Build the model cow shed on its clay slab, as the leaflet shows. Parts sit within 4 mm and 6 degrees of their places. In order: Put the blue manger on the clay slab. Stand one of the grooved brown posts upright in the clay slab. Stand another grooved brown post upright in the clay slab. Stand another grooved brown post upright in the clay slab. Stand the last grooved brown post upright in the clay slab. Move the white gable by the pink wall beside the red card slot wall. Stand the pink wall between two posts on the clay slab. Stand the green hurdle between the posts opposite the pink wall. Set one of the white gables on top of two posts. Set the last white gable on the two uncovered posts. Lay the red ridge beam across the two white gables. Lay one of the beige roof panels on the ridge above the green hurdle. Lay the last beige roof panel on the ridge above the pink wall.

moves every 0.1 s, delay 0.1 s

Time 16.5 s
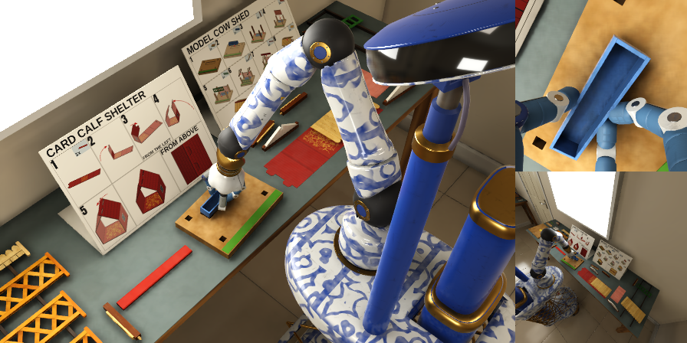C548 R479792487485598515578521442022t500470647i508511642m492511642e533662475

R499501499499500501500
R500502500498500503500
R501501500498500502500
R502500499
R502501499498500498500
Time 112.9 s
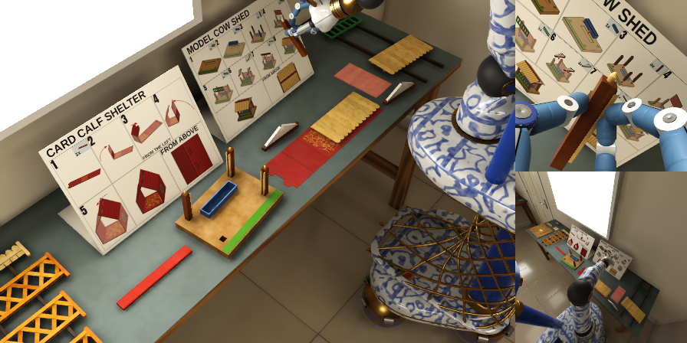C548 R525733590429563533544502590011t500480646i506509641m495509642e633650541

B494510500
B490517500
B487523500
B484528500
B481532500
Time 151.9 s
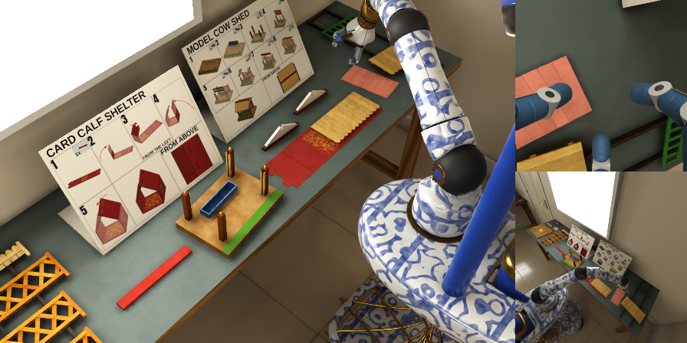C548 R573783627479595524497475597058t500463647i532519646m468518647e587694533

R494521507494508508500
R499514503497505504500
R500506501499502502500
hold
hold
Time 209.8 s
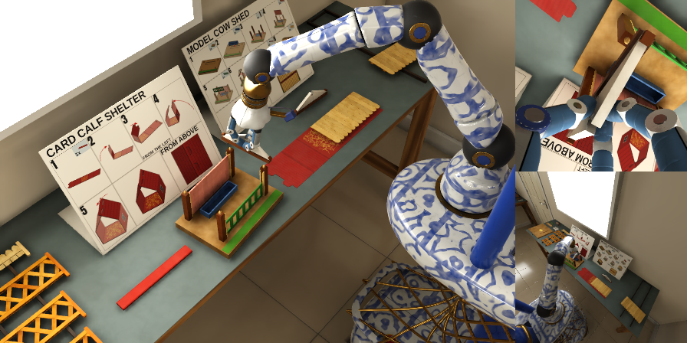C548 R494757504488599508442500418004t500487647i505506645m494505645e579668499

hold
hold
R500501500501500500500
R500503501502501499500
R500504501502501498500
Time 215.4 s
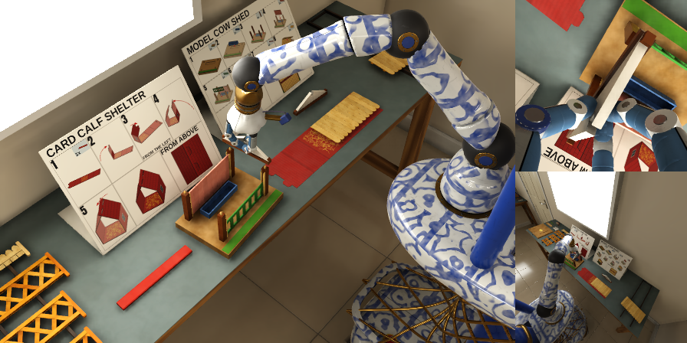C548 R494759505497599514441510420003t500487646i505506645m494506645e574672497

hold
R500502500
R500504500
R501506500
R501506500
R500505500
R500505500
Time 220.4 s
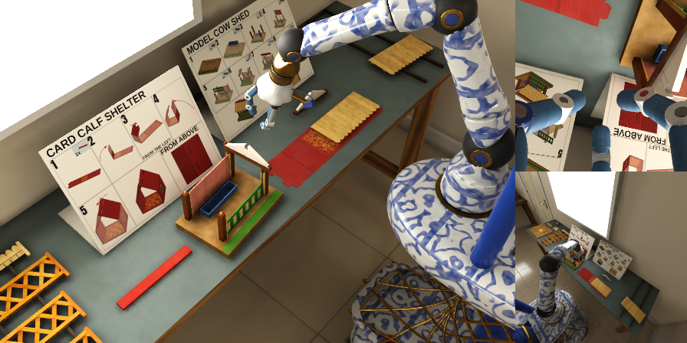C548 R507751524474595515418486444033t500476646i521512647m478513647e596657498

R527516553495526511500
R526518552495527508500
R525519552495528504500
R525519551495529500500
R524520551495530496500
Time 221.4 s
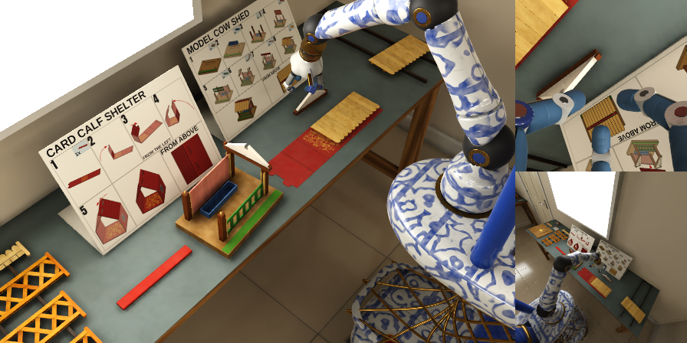C548 R534771576495596529412482544033t500475646i521512647m478512647e588667512

R510523523502521485500
R507522516503516488500
R506521511503511491500
R503515506502506494500
R501507503
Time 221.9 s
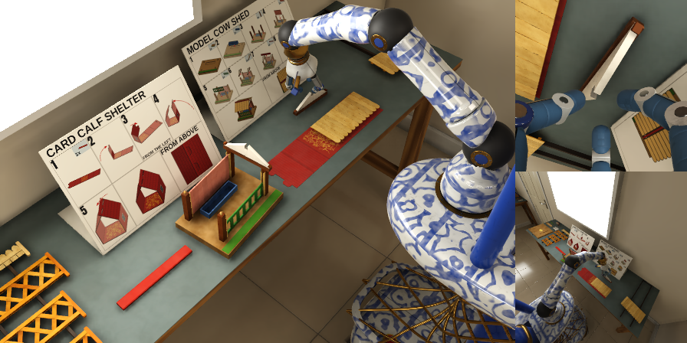C548 R540783588528592529430499571033t500475646i521512647m478512647e572685518

hold
R501500499500500500500
hold
R500503499
R499508497500499499500
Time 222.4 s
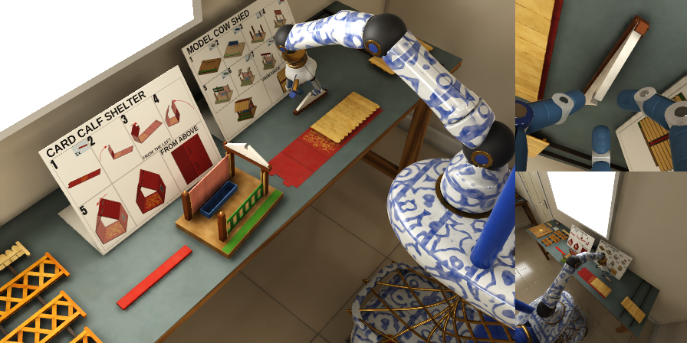C548 R541785589531591529432500573033t500475646i521512647m478512647e570687518

R500513497
R502514500500499499500
R504514503t500504500i496497500m505497500
R504513504
R503509503t500504500i496497500m505497500
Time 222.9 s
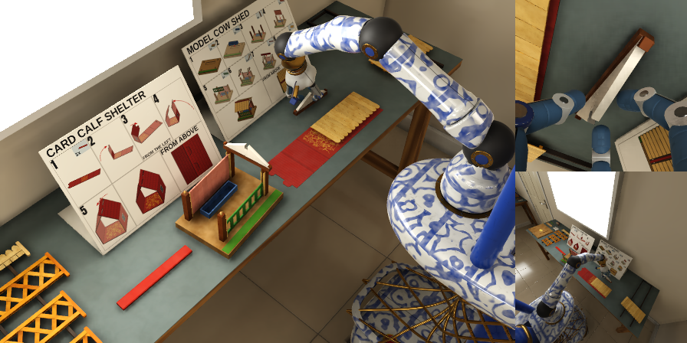C548 R542791588532590529431501572031t500476646i521512647m479512647e568690519

Rt500504501i495498500m505497500
R501501500t500504501i495498500m505497500
Rt500505500i495498500m505497500
Rt500506500i495497500m505497500
Rt500506500i495497500m505497500
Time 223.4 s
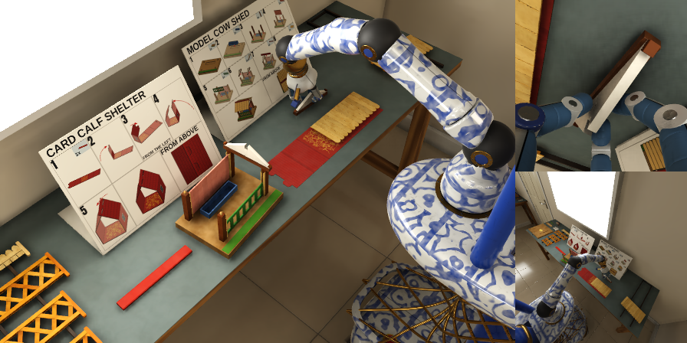C548 R542793589532590529431501572016t500483647i513508647m487507647e568692520

Rt500500499i495497499m501499499
Ri495496499
Rt500500499i495496499
Ri498497500
Rt500506498i495496497m506496497
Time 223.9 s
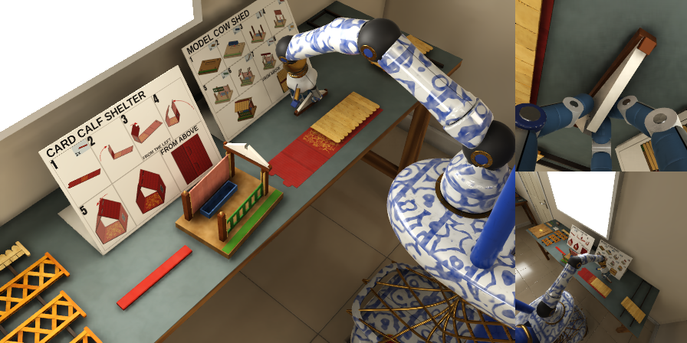C548 R542793589532590529431501572009t500484647i508505647m489506647e568692520

Rt500511494i490493492m512493493
Rt500515492i485491488m516490490
Rt500514493i487491490
Rt500513494
R500493500
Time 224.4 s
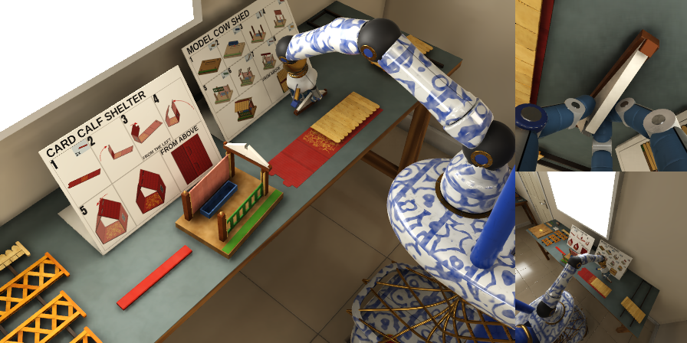C548 R542793589532590529431501572003t500486646i505505645m494505645e568692520

R500482499500499501500i487491491
R500470497499495504500
R499461494499489509500
R498454489499483514500
R496450483499477517500
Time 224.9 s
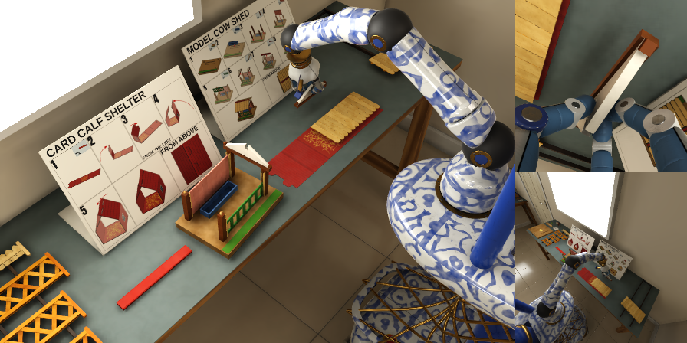C548 R542783588524592530425497567003t500486646i505505645m494505645e574682517

R494448477500473517500
R492447473501471515500
R489448468502472511500
R487452464502473508500
R485457462502474505500
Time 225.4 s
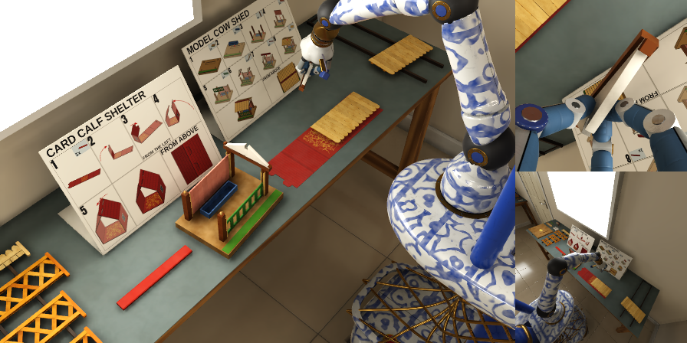C548 R537756576483593532407474526003t500486646i505505645m494505645e600658507

R484463461503476502500
R485471464502480500500
R488480472501485499500
R493489483501491499500
R497495493
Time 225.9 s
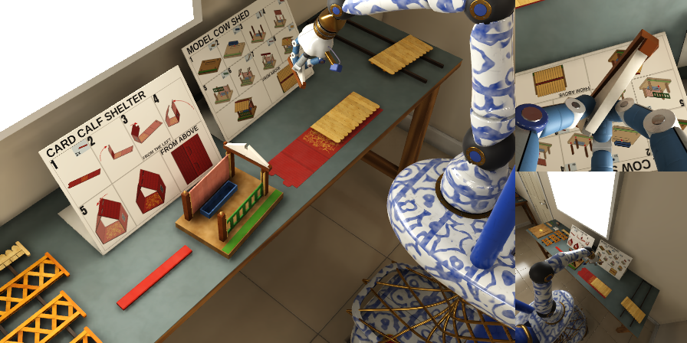C548 R529739557467591526406469488003t500486646i505505645m494505645e611652497

R499499498
hold
hold
B500502500
B500509500
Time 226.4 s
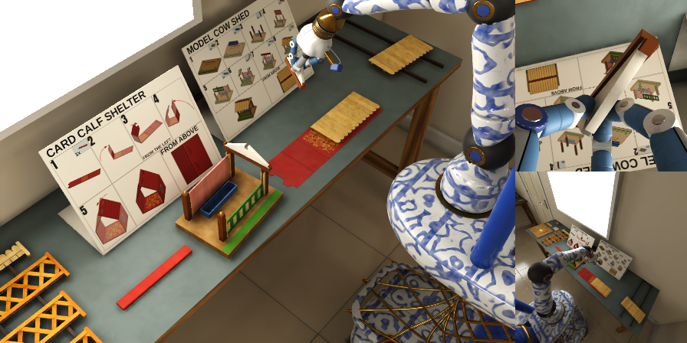C548 R528738555467591525406470485003t500486646i505505645m494505645e611652496

B501518500
B501528501
B501536501
B501543501
B501548501
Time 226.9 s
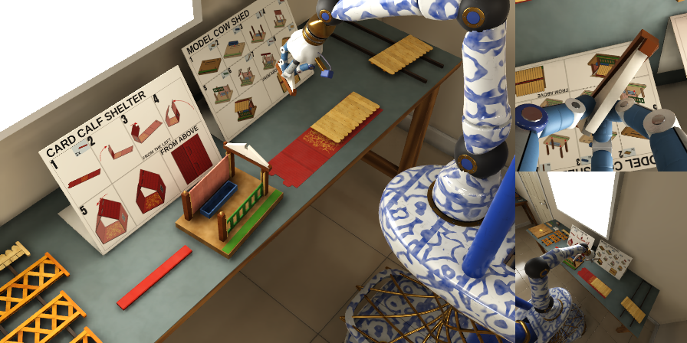C548 R520738548467591525406470485003t500486646i505505645m494505645e604652488

B501551501
B501551501
B502550501
B502547501
B501542500
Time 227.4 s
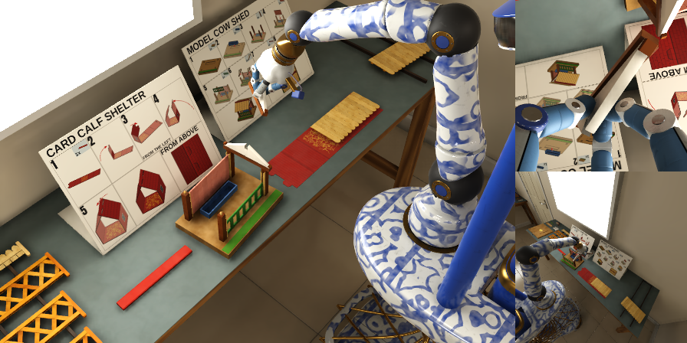C548 R500738527467591525406470484003t500486646i505505645m494505645e582652466

B500535500
B500527501
B501518501
hold
hold
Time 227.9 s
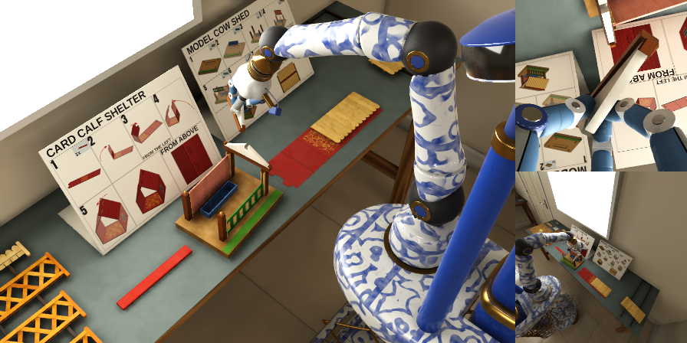C548 R489738516467591525406470484003t500486646i505505645m494505645e573652458

hold
hold
hold
R497496491501496499500
R492493480501492499500
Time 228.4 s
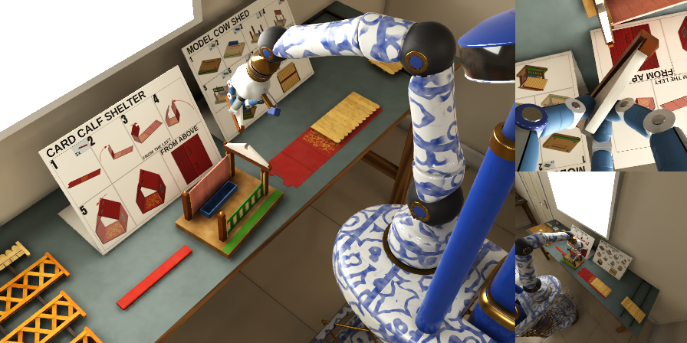C548 R489738516467591525406470484003t500486646i505505645m494505645e573652458

R486490467502487498500
R483490459503483496500
R480494452504481495500
R478500449505480494500
R478508448506480494500
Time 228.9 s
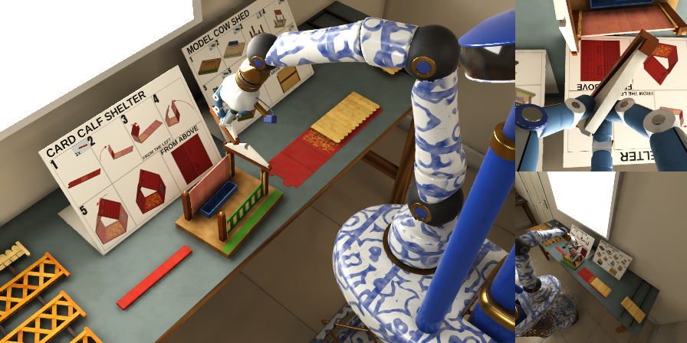C548 R482734499466592521411476461003t500486646i505505645m494505645e574651453

R479515449506480495500
R481524453507481495500
R482530457508482496500
R484536464509483497500
R489537472508486498500
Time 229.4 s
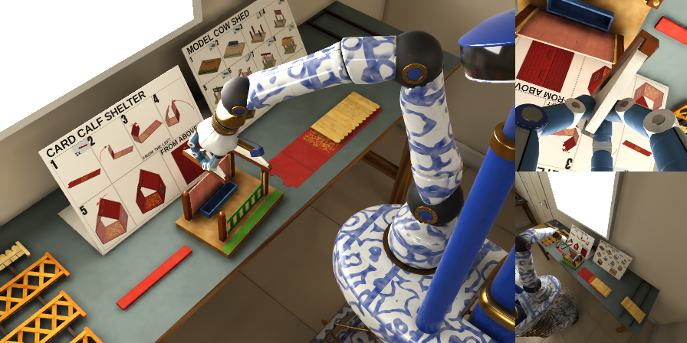C548 R470745472468592522431493428003t500486646i505505645m494505645e563654452

R493531483506490500500
R497523491503495500500
R499512497501498500500t500513493i488491492
hold
R501500500
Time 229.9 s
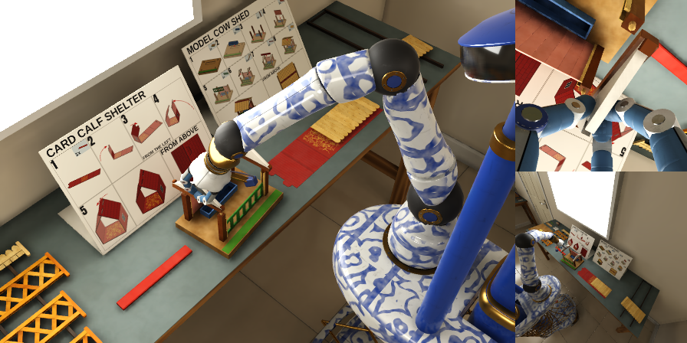C548 R467758466466591525441500419003t500486646i505505645m494505645e557656451

Ri487491491
R500500500
R501501501501500500500
R502503502502500499500
R503504501502500499500
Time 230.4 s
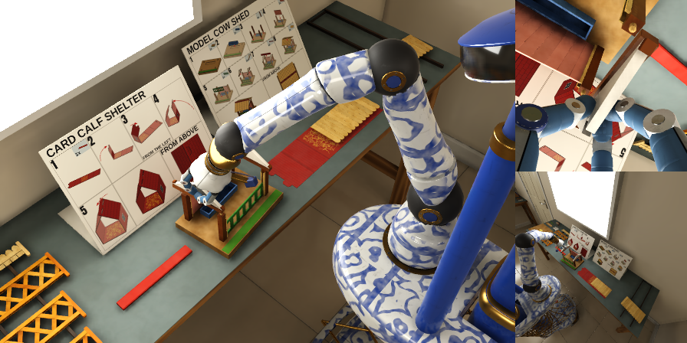C548 R468758466466591525441500419003t500486646i505505645m494505645e557656451

R502505501502500499500
R503505501502500499500
R503504502
R503504502501500498500
R503504502502500498500
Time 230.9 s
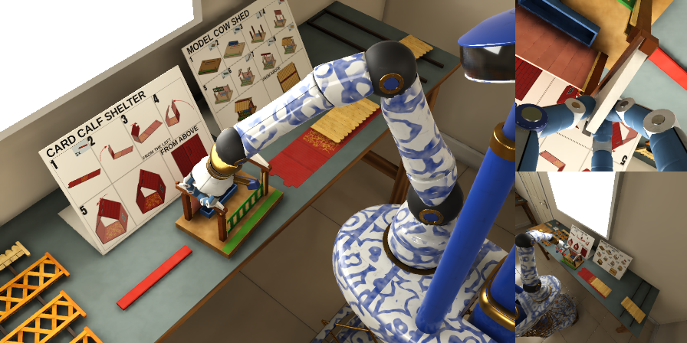C548 R469760467468590528441504419003t500486646i505505645m494505645e556656450

R501505500
R501505500
R500505500
R500505500
R500505500
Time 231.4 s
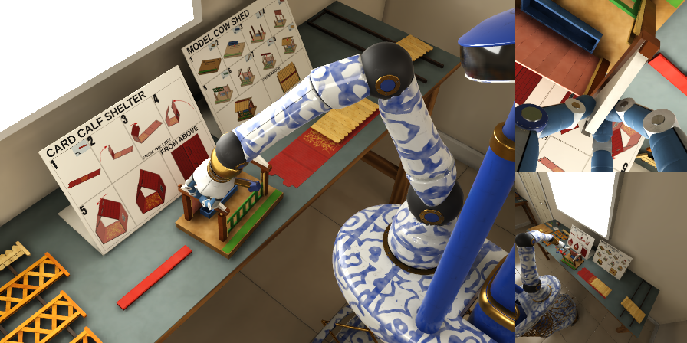C548 R470763467469590530441507419003t500486646i505505645m494505645e555657450

R500506500
R500499500t500512494
hold
hold
hold
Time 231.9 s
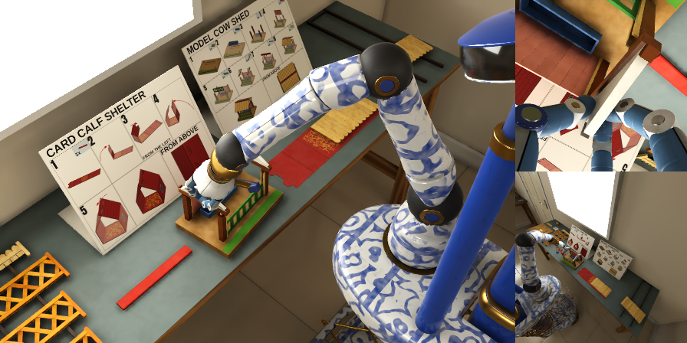C548 R470763467469590530441507419003t500486646i505505645m494505645e554657450

hold
hold
hold
R500493500500500501500
R501486500501499502500
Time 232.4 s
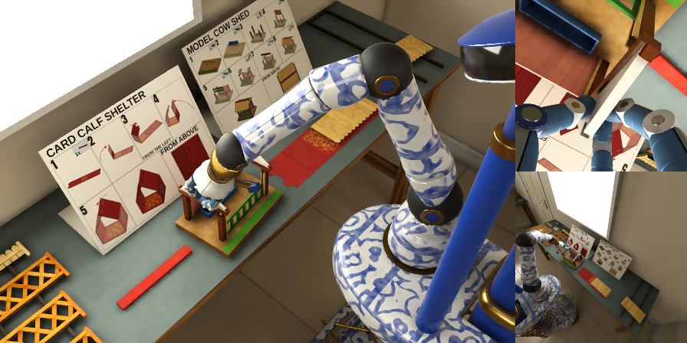C548 R470763467469590530441507419003t500486646i505505645m494505645e554657450

R502487500503499503500
R501492499504499505500
R500497499
hold
hold
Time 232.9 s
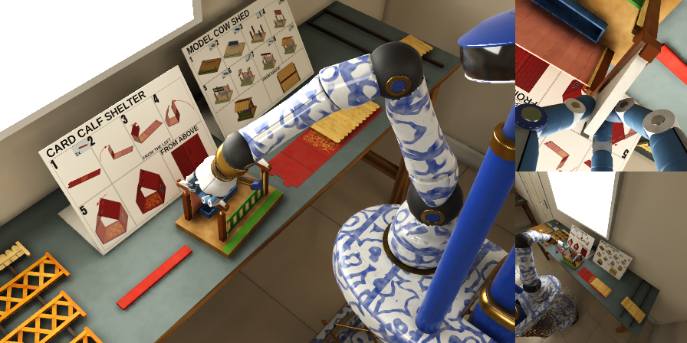C548 R470758467464587533442507419003t500486646i505505645m494505645e558655448

hold
hold
R501502500
R500504500
R500506500
R500506500
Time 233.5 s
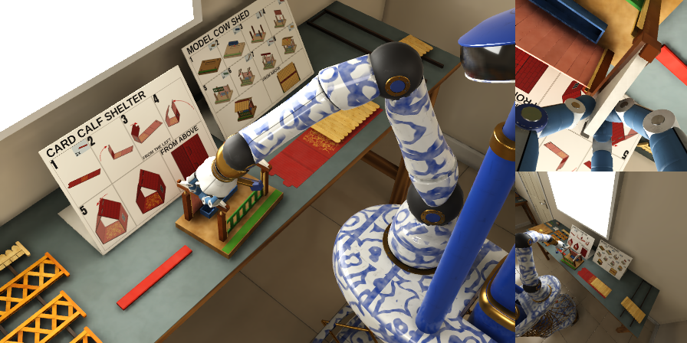C548 R470760467464587533442506419003t500486646i505505645m494505645e558655448

R501506500
R501505501
R500505501
R500505500
R500505499
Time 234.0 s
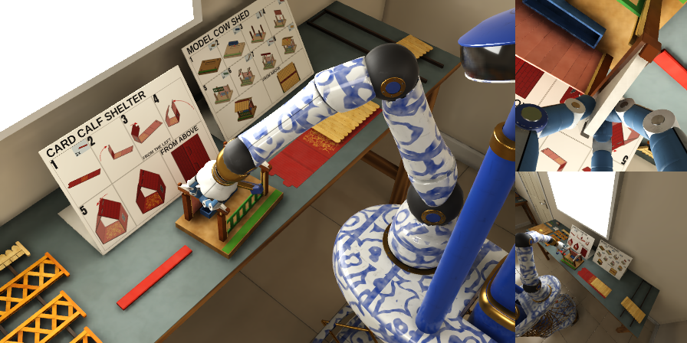C548 R470763468464587533442507419003t500486646i505505645m494505645e556656448

R500505500
R500505500
R500500500i488491491
R500499500
hold
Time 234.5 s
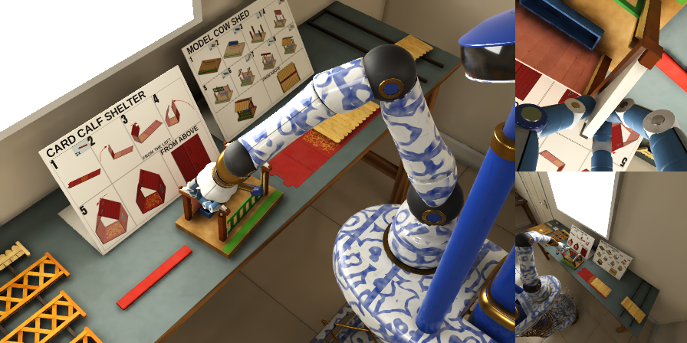C548 R470764467464587533442507419003t500486646i505505645m494505645e555656448

hold
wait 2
R500493500501500501500
R500486500502500502500
R501487500503500503500
R501493499503500504500
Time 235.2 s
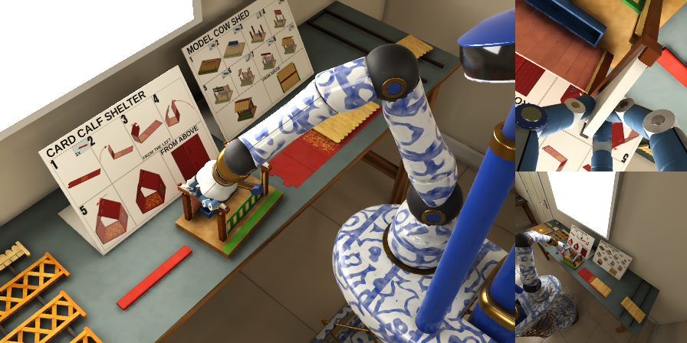C548 R470761467463586534442507419003t500486646i505505645m494505645e557655447

R500497499502500504500
hold
hold
R500500501
hold
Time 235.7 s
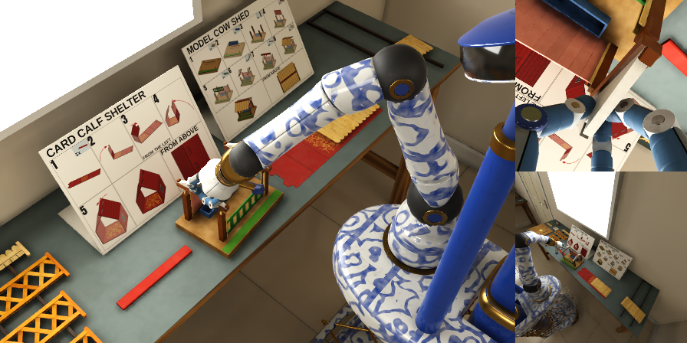C548 R470759467459583537442507419003t500486646i505505645m494505645e559654445

R500502500
R500504500500501499500
R500505500
R499505500499501499500
R499505500
R500505501500501499500
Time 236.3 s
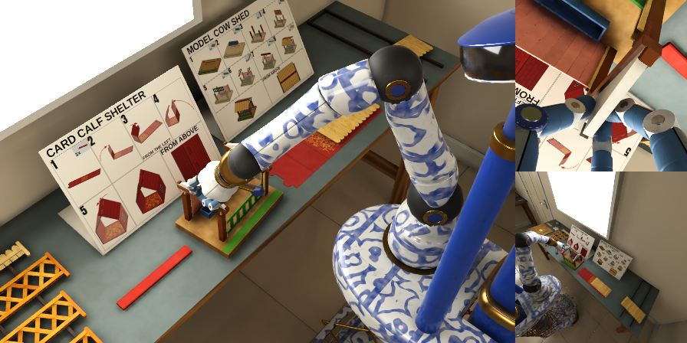C548 R470761467460584537441507420003t500486646i505505645m494505645e557655445

R500505501
R500505500
R500505500
R500505500
R500505500
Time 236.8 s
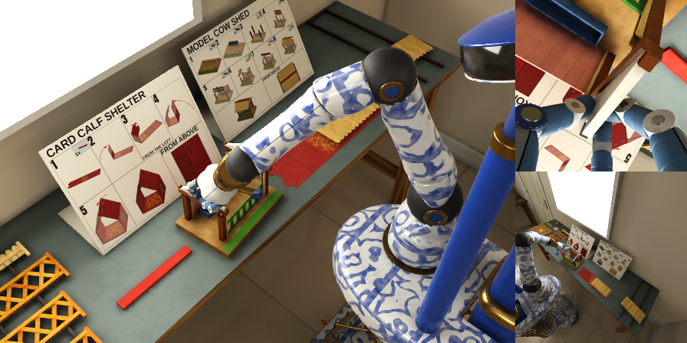C548 R470764468461584537440508420003t500486646i504505645m494505645e555656446

R500500500
R500499500
hold
hold
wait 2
R500492500500500501500
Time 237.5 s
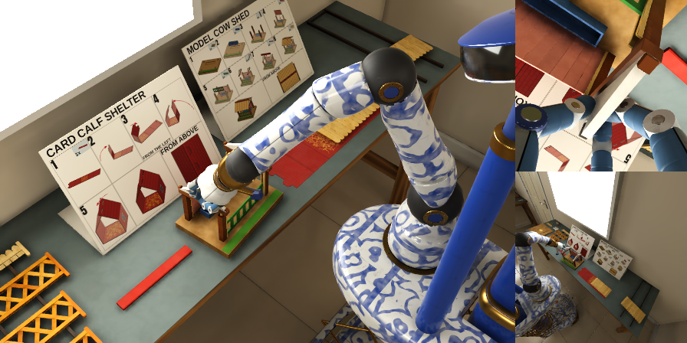C548 R470764467461584537440508420003t500486646i504505645m494505645e555656445

R501486500501500502500
R502487500502500504500
R501493499503500505500
R500497499502500504500
R500499499501500502500
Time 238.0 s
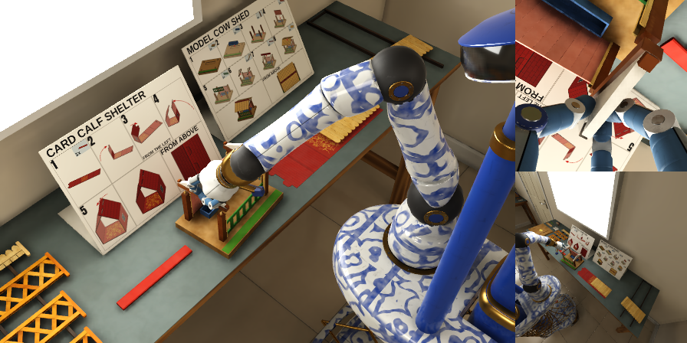C548 R470759467457581539440507420003t500486646i504505645m494505645e559655444

hold
hold
hold
R500502501
R500504501499499499500
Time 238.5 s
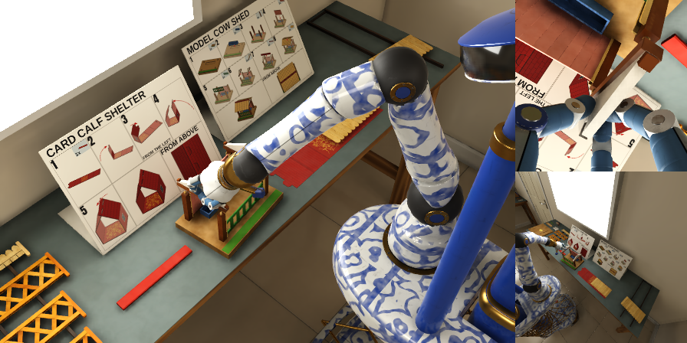C548 R470759467456580540440506420003t500486646i504505645m494505645e559654443

R500505501
R500505501499499499500
R500505501499498499500
R500504501
R500504501
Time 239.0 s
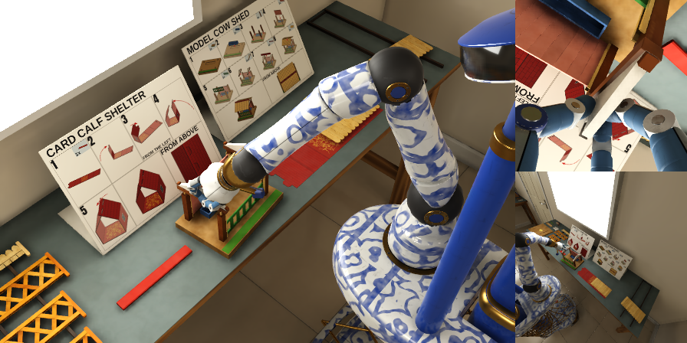C548 R470762468456582537442506419003t500486646i504505645m494505645e558655444

R500505500500500499500
R500505500
R500505501
R500505500
R500506500
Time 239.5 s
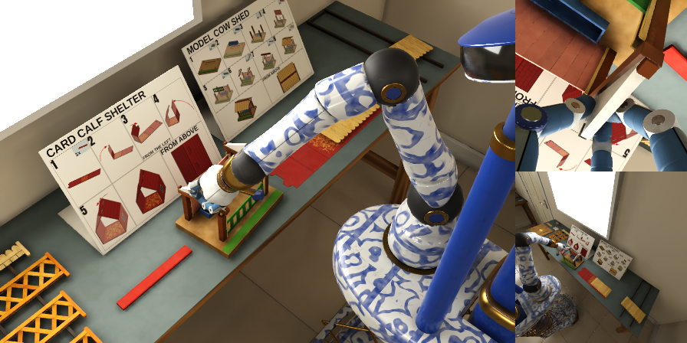C548 R469764468457582537442506419003t500486646i504505645m493505645e556656445

R500499500
R500498501
hold
hold
hold
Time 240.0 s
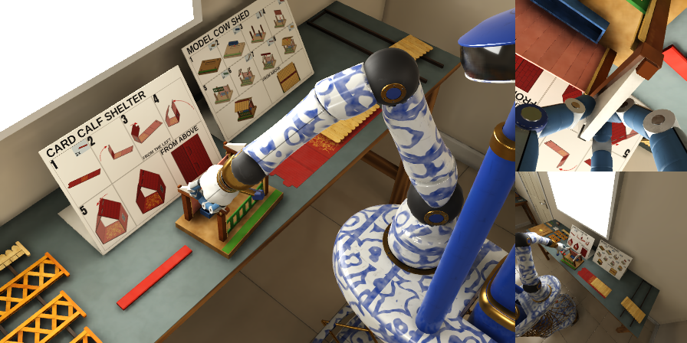C548 R469764468457582537442506419003t500486646i504505645m494505645e556656445

hold
hold
R501493500500500501500
R501487500501500502500
R501487499502500504500
R501492499503500505500
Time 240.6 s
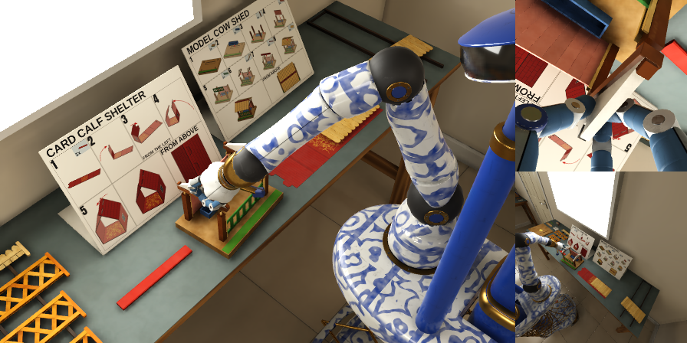C548 R470761468455581538442506419003t500486646i504505645m494505645e558655444

hold
R500499500501500501500
R500500500
hold
hold
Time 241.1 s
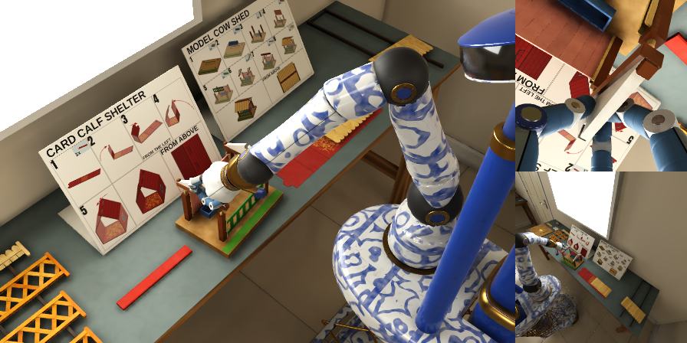C548 R470759468452578540442506419003t500486646i504505645m494505645e560654443

R500501500
R499503499500501500500
R499504499500502499500
R499504499500502499500
R500504499501502499500
R500504499
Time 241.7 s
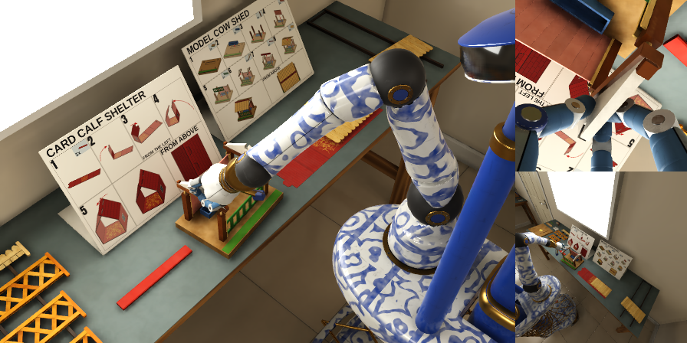C548 R469761467454578541440506420003t500486646i504505645m494505645e558655443

R499504500500501500500
R499505500
R500505500
R501505500
R501504500
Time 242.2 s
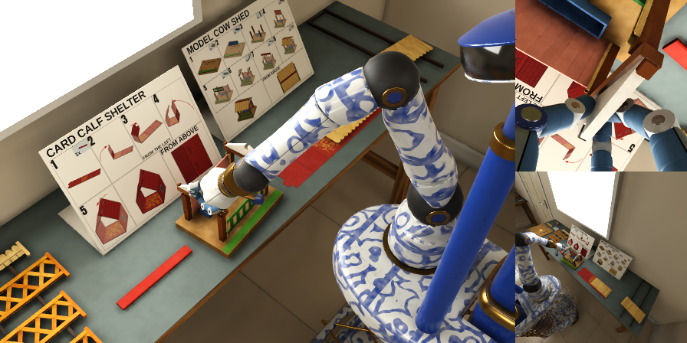C548 R469763467454578542439507421003t500486646i504505645m494505645e556656442

R500504500
R500504500
R500504500
hold
hold
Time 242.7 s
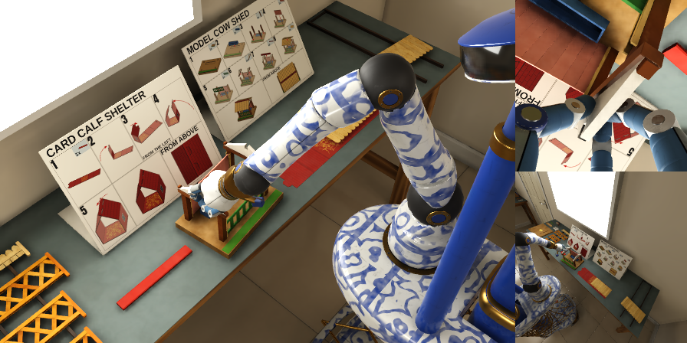C548 R469765467454578542439507421003t500486646i504505645m493505645e554657442

R500502500
hold
R500500500
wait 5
Rt500511494i489492492m512493492
Rt500505498i495496497m505497497
Rt500499500i501500500m499500500
hold
Rt500499500i501501500m499501500
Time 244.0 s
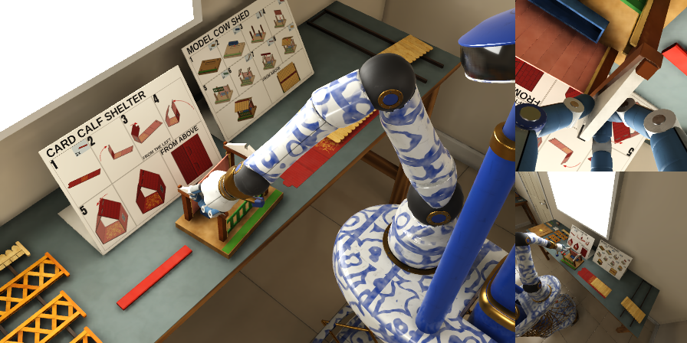C548 R469765467454578542439507421006t500484647i506505645m492505645e554657442

Rt500499500i502501500m498501500
Rt500497500i503502500m497502500
Rt500495500i509504501m494503501
Rt500496500i511504501m494503501
Rt500499500i512504502m495502501
Rt500501500i505502501m496501501
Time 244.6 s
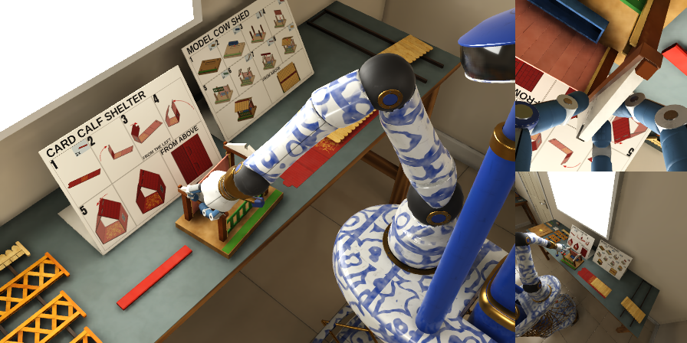C548 R469766467454578542439507421021t500479647i515509646m486509646e554657442

R504494497t500496500i506503501m493503501
R508486493i504502500
R511481490m496503500
R511481490
R507487493
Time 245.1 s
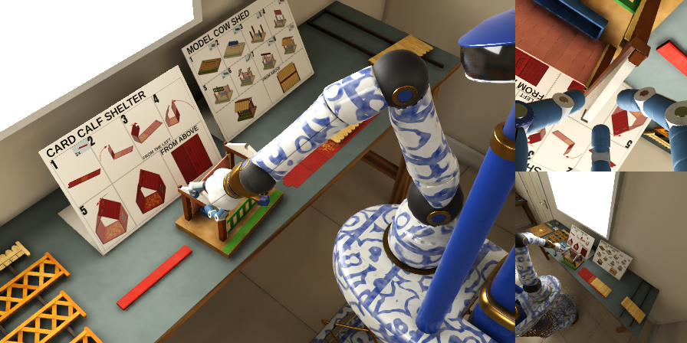C548 R473760464454578542439507421033t500475647i521512647m479512647e559654441

hold
hold
hold
R501500500
Rt500499500m499500500
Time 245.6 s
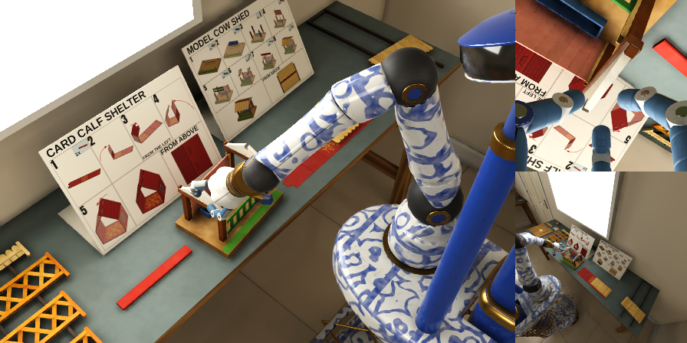C548 R474758463454578542439507421034t500475647i522513646m479513647e562653441

Rt500489503i510505503m490505503
Rt500474505i527515505m473515505
Rt500457502i540523502m461522502
Rt500455497i538523497m461523497
Rt500471495i525515495m475515495
